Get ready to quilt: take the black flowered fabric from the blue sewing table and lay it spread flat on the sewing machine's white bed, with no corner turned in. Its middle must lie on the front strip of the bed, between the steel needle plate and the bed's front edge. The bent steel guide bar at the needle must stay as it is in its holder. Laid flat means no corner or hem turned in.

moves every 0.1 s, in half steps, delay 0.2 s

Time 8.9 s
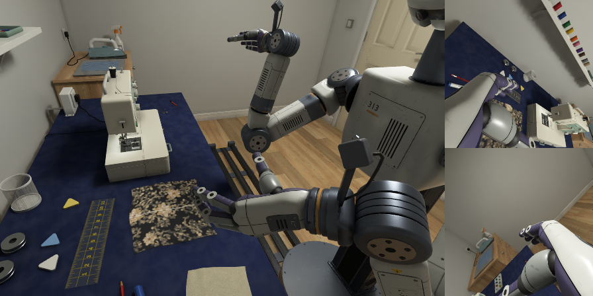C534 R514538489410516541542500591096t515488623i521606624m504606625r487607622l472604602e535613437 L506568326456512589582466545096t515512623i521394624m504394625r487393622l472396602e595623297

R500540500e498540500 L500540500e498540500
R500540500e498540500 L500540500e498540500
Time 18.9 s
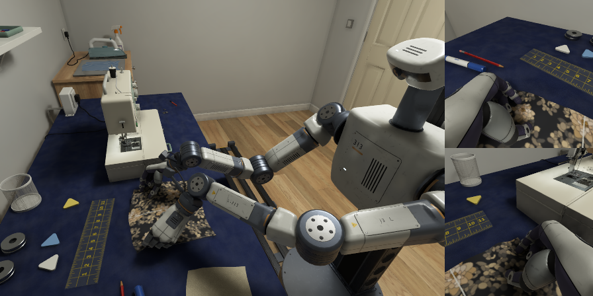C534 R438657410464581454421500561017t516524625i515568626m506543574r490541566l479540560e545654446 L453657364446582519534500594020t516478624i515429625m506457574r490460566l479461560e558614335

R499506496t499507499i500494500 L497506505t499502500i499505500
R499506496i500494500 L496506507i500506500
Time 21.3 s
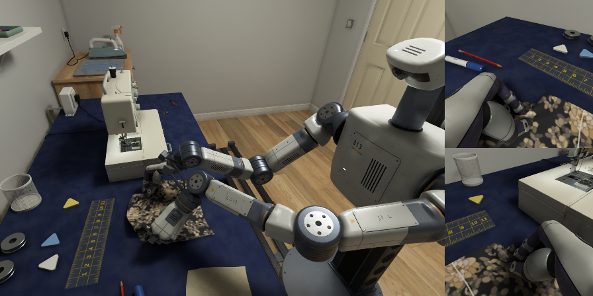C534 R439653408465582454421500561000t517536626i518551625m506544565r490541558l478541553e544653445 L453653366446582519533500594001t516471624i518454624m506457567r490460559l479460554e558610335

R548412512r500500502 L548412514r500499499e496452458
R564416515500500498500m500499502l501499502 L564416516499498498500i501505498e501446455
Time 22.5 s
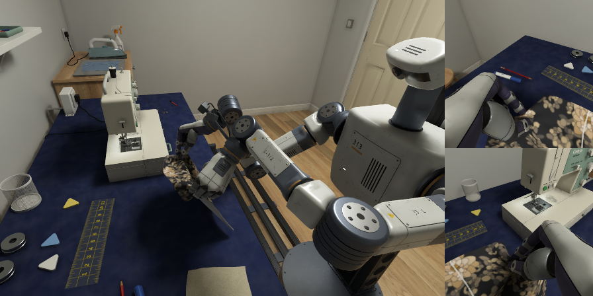C534 R471616414466584457421500562000t516537626i517552626m506545565r490542558l478541553e539647446 L486616371448584516530500595001t516471624i518454624m506456564r490458557l479459553e559587317

R519486499500500498500l501499502e543500325 L519486499499498498500
R523500498503500495500e535496379 L517486496e503484495
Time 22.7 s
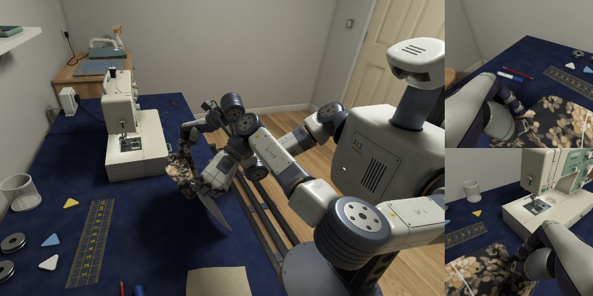C534 R472612414465583457421499561000t516537626i517552626m506544566r490542559l478540553e540648435 L488614372448584516529500596001t516471624i518454624m506456564r490458557l479459553e560586317

R523498500t500511497m500500501e513496456 L518484501e504478493
R530482504502502499500e508486461 L531480502e509464488
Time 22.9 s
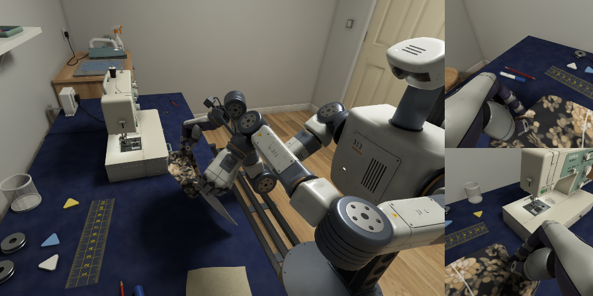C534 R475612413467584457421500561000t516536626i517552626m506544567r490541560l479540554e544647420 L490613371449585515529500596001t516471624i518454624m506456564r490458557l479459553e560585316

R544470499502502499500e522468413 L544472499500498498500e514444485
R541474492e524468415 L539474493500498498500e514450487
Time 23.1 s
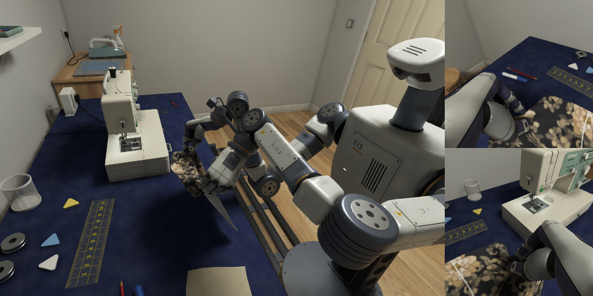C534 R478611414467584458421500562000t516536626i517552626m506544568r490541560l479540555e545646417 L492611371449585515529501596001t516471624i518454624m506456564r490458557l479459553e561581315

Re515484458 L520486493
hold
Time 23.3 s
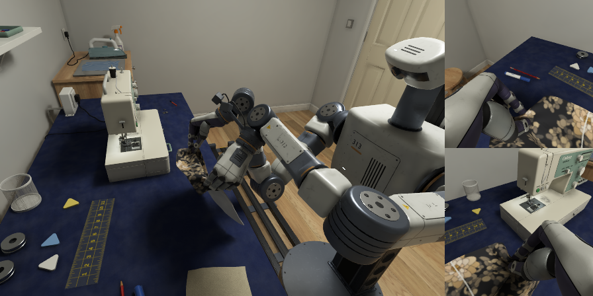C534 R483607413467585458421500562000t516536626i517552626m506544568r490541560l479540555e548643407 L497608370449585515528500596001t516471624i518454624m506456564r490458557l479459553e562576314

R495504503500500498500
hold
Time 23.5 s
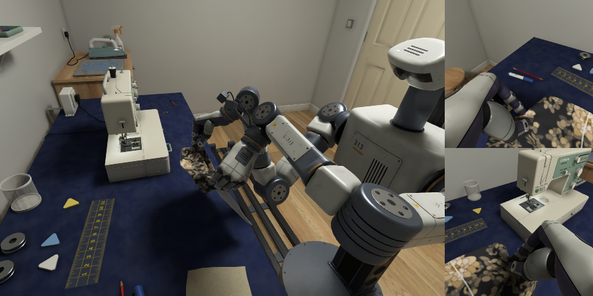C534 R483607413467585459421500562000t516536626i517552626m506544568r490541560l479540555e548642406 L498607370449585515528500596001t516471624i518454624m506456564r490458557l479459553e563575313

hold
hold
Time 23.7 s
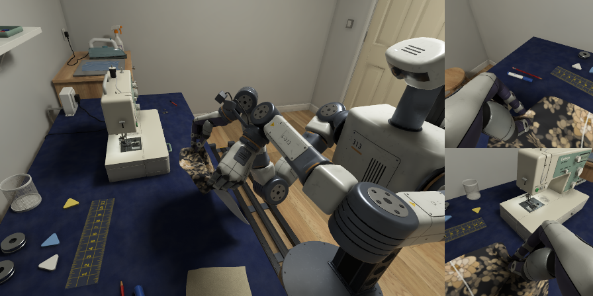C534 R483608413468585459421500562000t516536626i517552626m506544568r490541560l479540555e548642406 L497608370449585515528500596001t516471624i518454624m506456564r490458557l479459553e563575313

hold
hold
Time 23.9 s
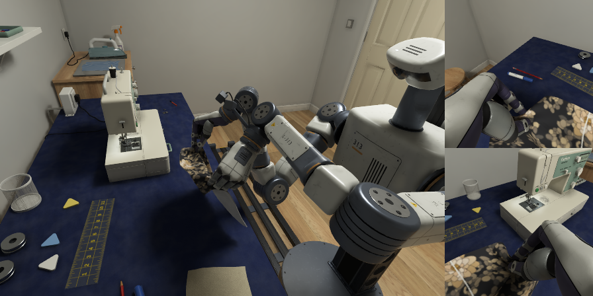C534 R483607413468585459421500562000t516536626i517552626m506544568r490541560l479540555e548642406 L498608370449585515528500596001t516471624i518454624m506456564r490458557l479459553e563575313

hold
hold
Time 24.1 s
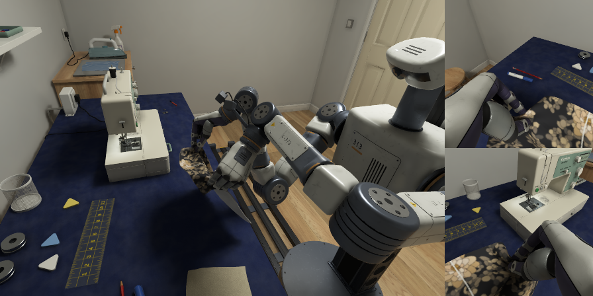C534 R483608413468585459421500562000t516536626i517552626m506544568r490541560l479540555e548642406 L497608370449585515528500596001t516471624i518454624m506456564r490458557l479459553e563575313

hold
hold
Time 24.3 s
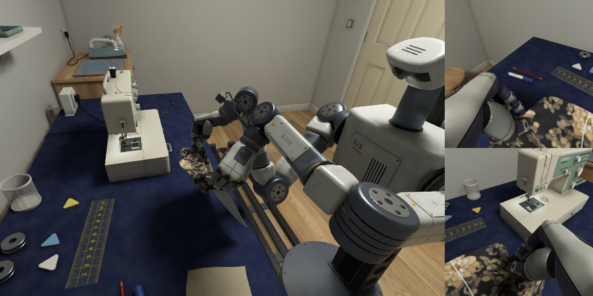C534 R483607413468585459421500562000t516536626i517552626m506544568r490541560l479540555e548642406 L497608370449585515528500596001t516471624i518454624m506456564r490458557l479459553e563575313

hold
hold
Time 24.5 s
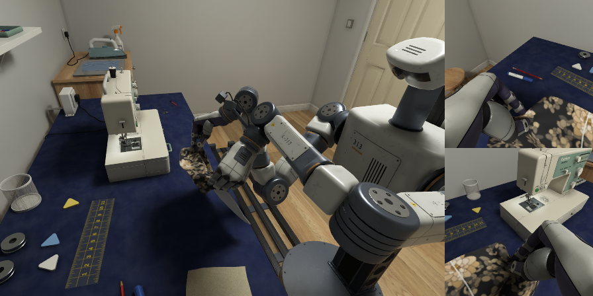C534 R483607413468585459421500562000t516536626i517552626m506544568r490541560l479540555e548642406 L497608370449585515528500596001t516471624i518454624m506456564r490458557l479459553e563575313

hold
hold
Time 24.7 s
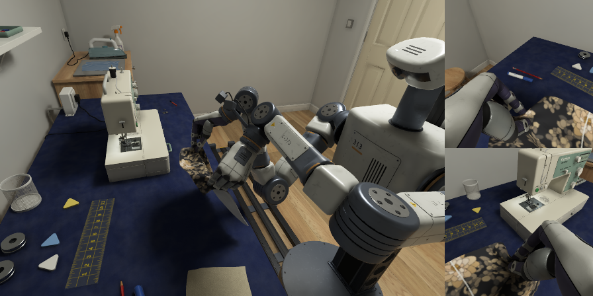C534 R483607413468585459421500562000t516536626i517552626m506544568r490541560l479540555e548642406 L497608370449585515528500596001t516471624i518454624m506456564r490458557l479459553e563575313

hold
hold
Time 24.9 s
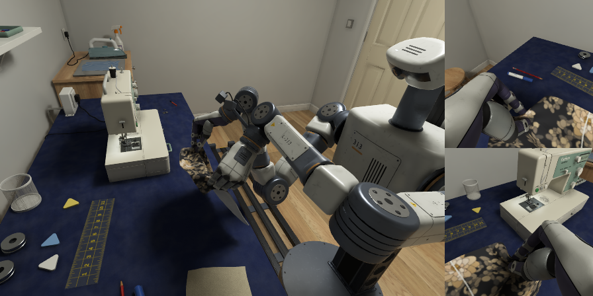C534 R483607413468585459421500562000t516536626i517552626m506544568r490541560l479540555e548642406 L497608370449585515528500596001t516471624i518454624m506456564r490458557l479459553e563575313

hold
hold
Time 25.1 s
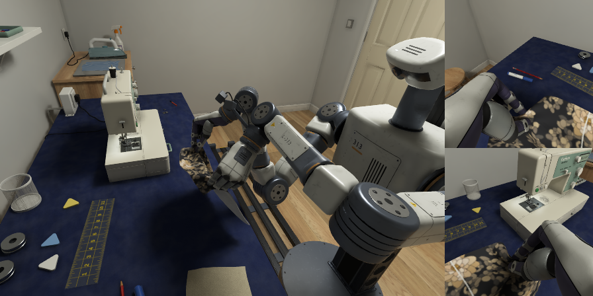C534 R483607413468585459421500562000t516536626i517552626m506544568r490541560l479540555e548642406 L497608370449585515528500596001t516471624i518454624m506456564r490458557l479459553e563575313

hold
B500498500
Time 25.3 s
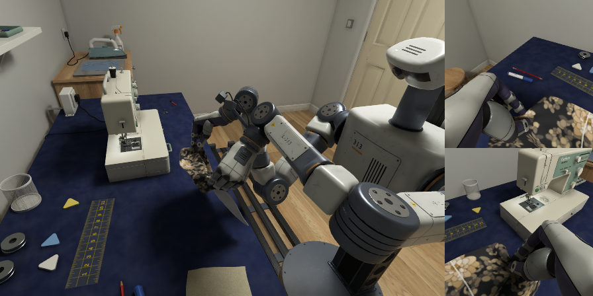C534 R483607413468585459421500562000t516536626i517552626m506544568r490541560l479540555e548642406 L497608370449585515528500596001t516471624i518454624m506456564r490458557l479459553e563575313

B500492500
B500482500
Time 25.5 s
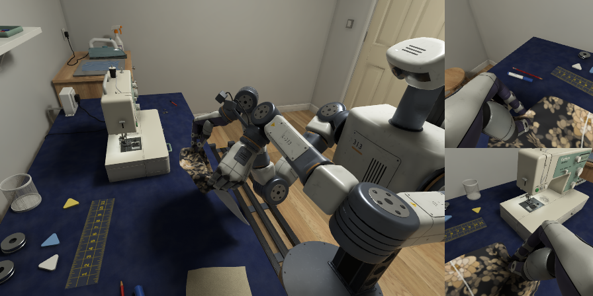C534 R483607413468585459421500562000t516536626i517552626m506544568r490541560l479540555e548642406 L497608370449585515528500596001t516471624i518454624m506456564r490458557l479459553e562575314

B500470500
B500460500
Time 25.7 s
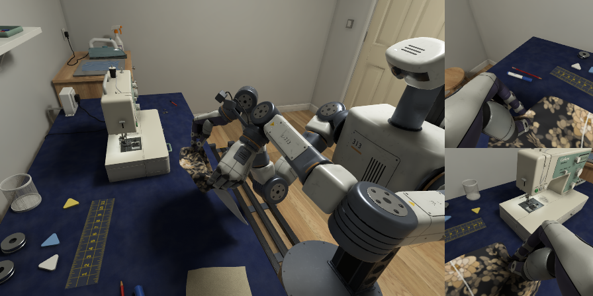C534 R482607416468585459421500562000t516536626i517552626m506544568r490541560l479540555e547642409 L497608373449585515528500596001t516471624i518454624m506456564r490458557l479459553e561575317

B500452501
B500445501
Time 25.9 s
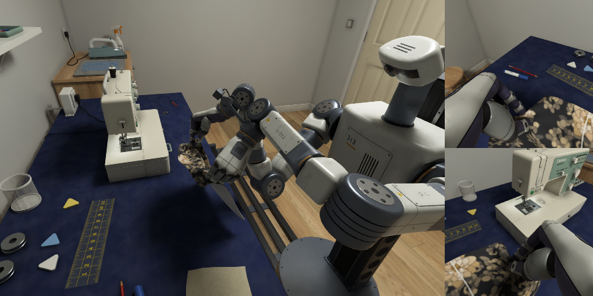C534 R479607424468585459421500562000t516536626i517552626m506544568r490541560l479540555e544642417 L494608381449585515528500596001t516471624i518454624m506456564r490458557l479459553e559575324

B500439501
B500435500
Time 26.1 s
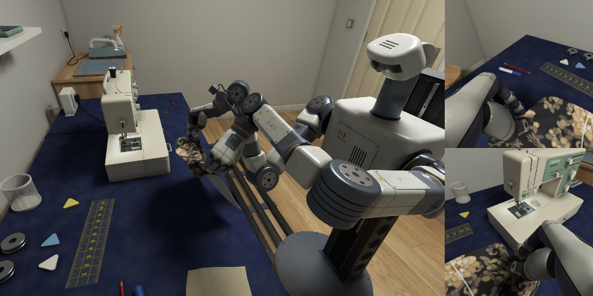C534 R476607434468585459421500562000t516536626i517552626m506544568r490541560l479540555e541642428 L490608391449585515528500596001t516471624i518454624m506456564r490458557l479459553e555575335

B500432500
B500431500
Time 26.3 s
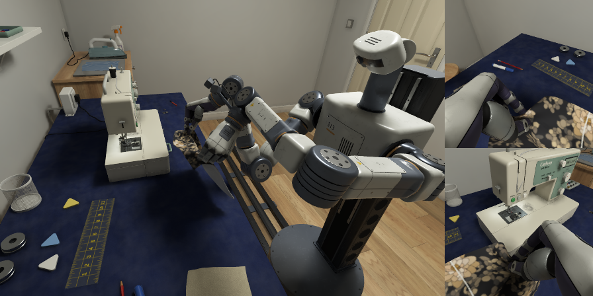C534 R471607448468585459421500562000t516536626i517552626m506544568r490541560l479540555e536642441 L486608405449585515528500596001t516471624i518454624m506456564r490458557l479459553e551575348

B500431501
B500434501
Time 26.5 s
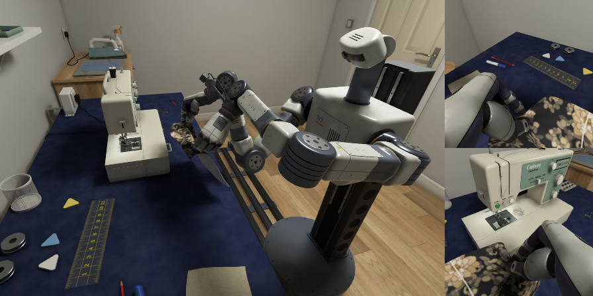C534 R466607462468585459421500562000t516536626i517552626m506544568r490541560l479540555e532642455 L481608419449585514528500596001t516471624i518454624m506456564r490458557l479459553e546575362

B499439501
B499445500
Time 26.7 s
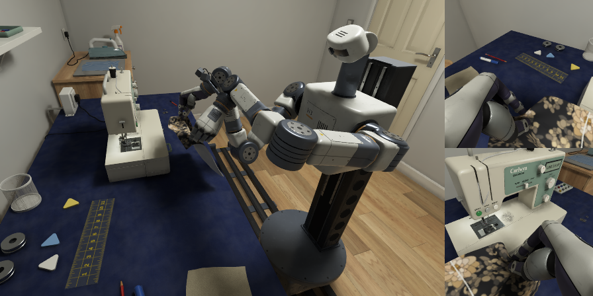C534 R462608475468585459421500561000t516536626i517552626m506544568r490541560l479540555e527642468 L476608433449585514527500596001t516471624i518454624m506456564r490458557l479459553e542575376

B500452500
B500459500
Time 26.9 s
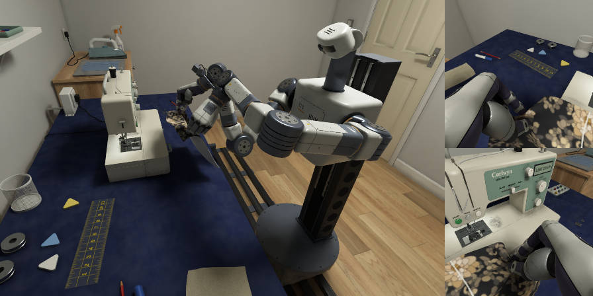C534 R458608487468585458421500561000t516536626i517552626m506544568r490541560l479540555e523642480 L473608444449585514527500596001t516471624i518454624m506456564r490458557l479459553e538575387

L500500498 B500469500
B500479500
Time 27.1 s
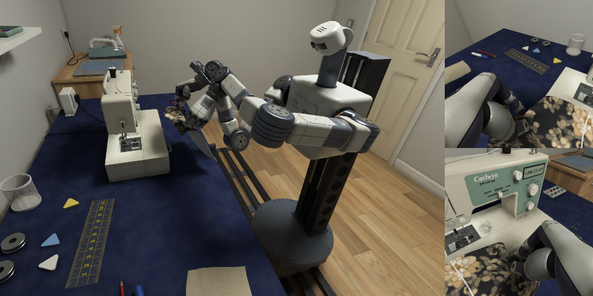C534 R455608496468585458421501561000t516536626i517552626m506544568r490541560l479540555e520642489 L470608453449585514527500596001t516471624i518454624m506456564r490458557l479459553e535575396

B500489501
hold
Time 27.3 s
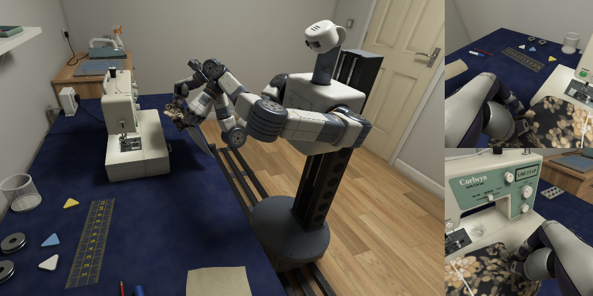C534 R453608501468585458421501561000t516536626i517552626m506544568r490541560l479540555e519642493 L468608458449585514527500596001t516471624i518454624m506456564r490458557l479459553e533575401

hold
hold
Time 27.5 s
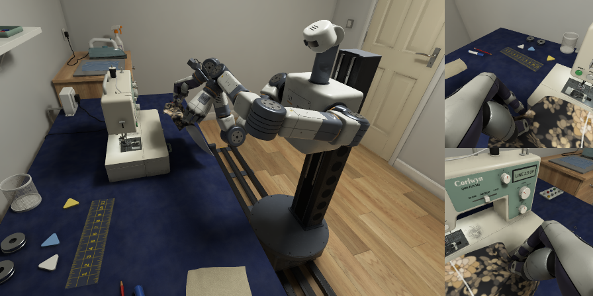C534 R453608501468585458421500561000t516536626i517552626m506544568r490541560l479540555e518642494 L468608458449585514527500596001t516471624i518454624m506456564r490458557l479459553e533575402

hold
hold
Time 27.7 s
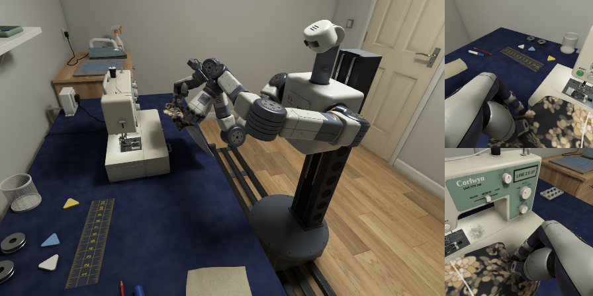C534 R453607500468585459421500561000t516536626i517552626m506544568r490541560l479540555e518642494 L468608458449585514527500596001t516471624i518454624m506456564r490458557l479459553e533575401

hold
hold
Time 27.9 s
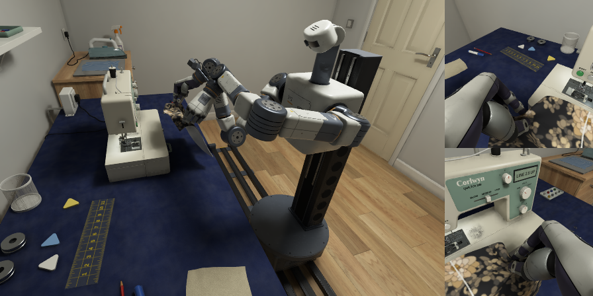C534 R453607501468585458421500561000t516536626i517552626m506544568r490541560l479540555e518642494 L468608458449585514527500596001t516471624i518454624m506456564r490458557l479459553e533575401

hold
hold
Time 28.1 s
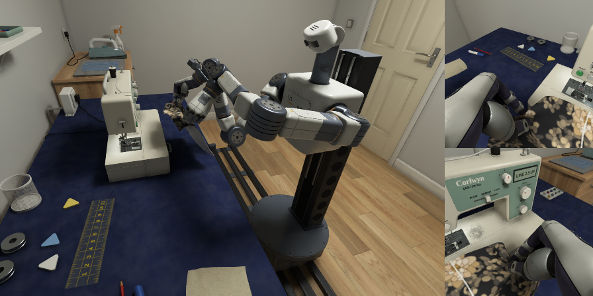C534 R453607501468585459421500561000t516536626i517552626m506544568r490541560l479540555e518642494 L468608458449585514527500596001t516471624i518454624m506456564r490458557l479459553e533575401

hold
hold
hold
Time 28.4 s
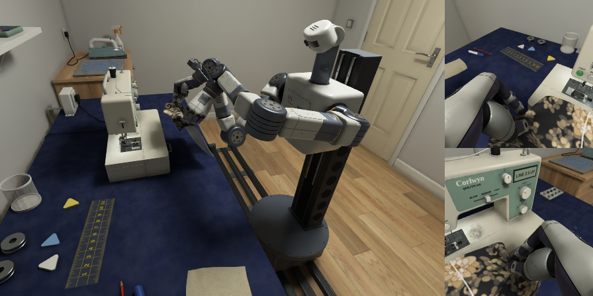C534 R453607501468585459421500561000t516536626i517552626m506544568r490541560l479540555e518642494 L468608458449585514527500596001t516471624i518454624m506456564r490458557l479459553e533575401

hold
R489512495498500501500e503512511 L487512493501498502500
R474526489497500503500e504526526 L474526487501498504500
R463536484495500503500e502534540 L464536480501496504500
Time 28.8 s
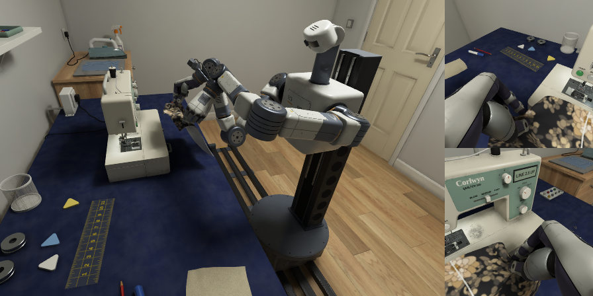C534 R452608500468585458421500561000t516536626i517552626m506544568r490541560l479540555e518643495 L467608458449585514527500596001t516471624i518454624m506456564r490458557l479459553e533575401

R453538482495502505500e498532549 L454536478502496507500
R444534477495500505500e492524554 L442534475502498507500
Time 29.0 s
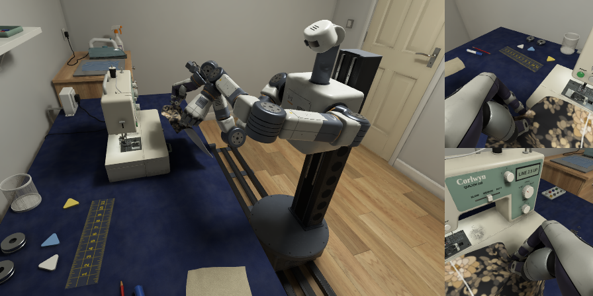C534 R448612499467584457421500561000t516536626i517552626m506544568r490541560l479540555e519646499 L463612456447584514526500597001t516471624i518454624m506456564r490458557l479459553e533578401

R434530475495500505500e484514556 L433530472500498506500
R423522472495500505500e470498558 L423524472501500504500
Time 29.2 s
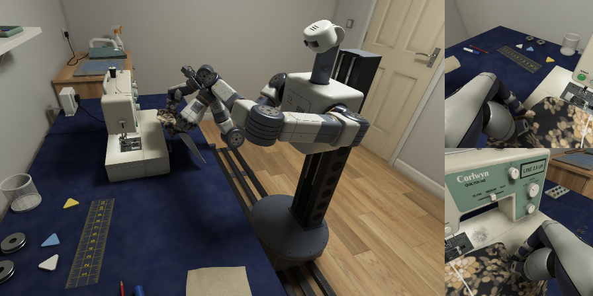C534 R443616496465583456421500562000t516536626i517552626m506544568r490541560l479540555e518649504 L457615453445582514525500597001t516471624i518454624m506456564r490458557l479459553e532580401

R414520472t500512496i502491497e461488562 L415520470501500504500
R418522475495500503500t500513496i502490497m500500499r500501499l500501499e464484559 L421522471501500504500
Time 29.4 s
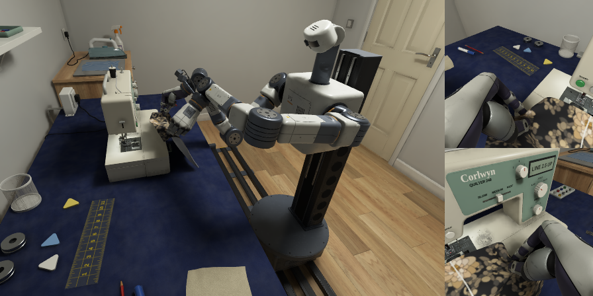C534 R435618493464581454421500562000t516536626i517552626m506544568r490541560l479540555e515649510 L449618450444581514524500597001t516471624i518454624m506456564r490458557l479459553e532582402

R431530478495500505500t500514496m500501498r500501498e476490554 L434532477500500506500
R458542485l500501498e493506550 L460542486500500506500
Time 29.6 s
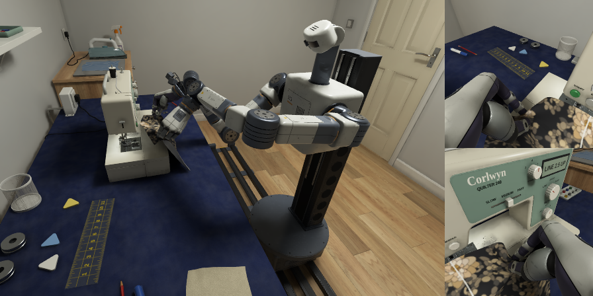C534 R426621490464581453421500562000t516536626i517551626m506544568r490541560l479540554e511647517 L441620447443581514524500597001t516471624i518454624m506456564r490458557l479459553e531584404

R483550494497500503500m500500498e506518547 L483550494501500504500
R502546500i501489496r500500499e513524547 L501548502
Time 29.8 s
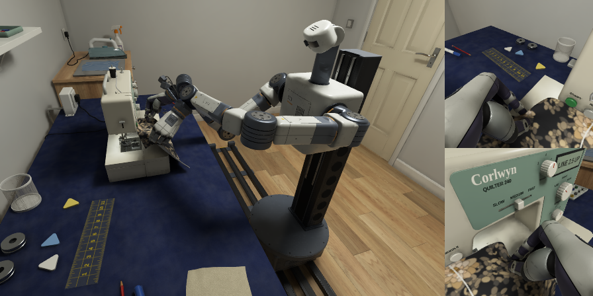C534 R421625489463580453421500562000t516537626i517552626m506545566r490542559l478541553e510647522 L436625445441580514524500597001t516471624i518454624m506456564r490458557l479459553e530587406

R511538505t500511497i501491497e513522545 L511540505
R515528506t500510497i501492497m500500501r500500501l501500501e511516538 L515528506
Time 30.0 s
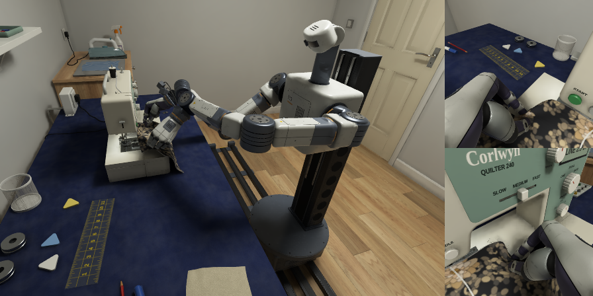C534 R421630489462579452421500562000t516537626i517552626m506544565r490542558l478541553e511650527 L435630445441579515524500597001t516471624i518454624m506456564r490458557l479459553e530590406

R511520505t500510497m500500502l501499502e507510529 L514520503
R506510501r500499502e504506516 L508512502
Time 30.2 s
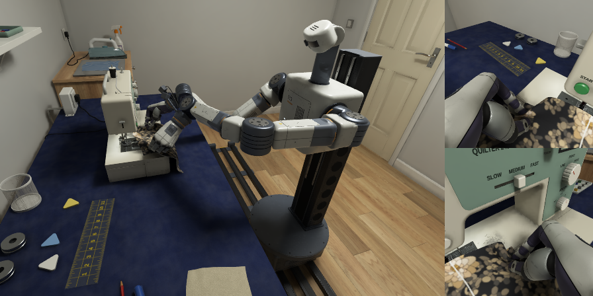C534 R422633489462579452421500562000t516537626i517552626m506544565r490542558l478541553e513652531 L437633446440579515524500597001t516471624i518454624m506456564r490458557l479459553e530591405

R502504500m500500502
hold
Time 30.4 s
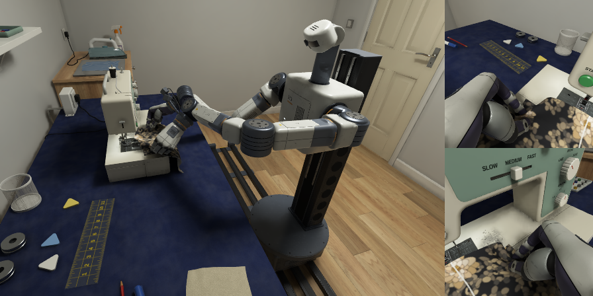C534 R423634489462579452421500562000t516537626i517553626m506544567r490542559l479540554e513652533 L438635446440579515524500597001t516471624i518454624m506456564r490458557l479459553e530592405

R500502500
hold
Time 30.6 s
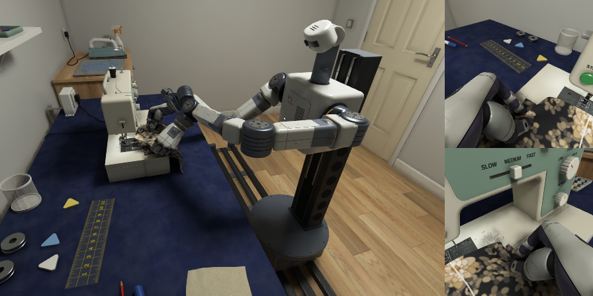C534 R423634489462579452421500562000t516538626i517553626m506544568r490541560l479540554e513652533 L438635446440579515524500597001t516471624i518454624m506456564r490458557l479459553e530592405

hold
hold
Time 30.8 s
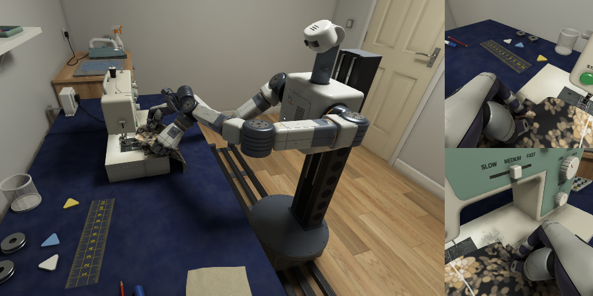C534 R423634489462579452421500562000t516538626i517553626m506544568r490541560l479540554e513652533 L438635446440579515524500597001t516471624i518454624m506456564r490458557l479459553e530592405

R497506503 L499504496i501504498
R495510505t499503498i500498499m500500502r500500502l500500502 L498506491t499498500i499497501m500500502r500501502l500500501
R494510509t499491499i499511500m500499504r500499503l500499504 L499506489t499505500i498482502m500500506r500501504l501502503
R491510510t499483499i499520500m500500506r500498504 L497506487t498509501i497473502m500500506r500502507l501502505
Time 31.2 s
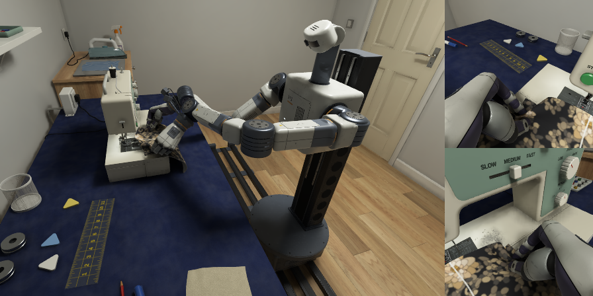C534 R423635490462579451421500562000t516537626i517553626m506544568r490541560l479540555e513652533 L438635446440579515524500597002t516471624i518454624m506456565r490458558l478459553e530592404

R489508510t498483499i499522499r500499503 L497506487t498509500i498476500m500500506r500501506l500501503
R489506510t497485499i499519499r500500502l500500502 L499506489t498507500i499481499m500500502r500501505l500500502
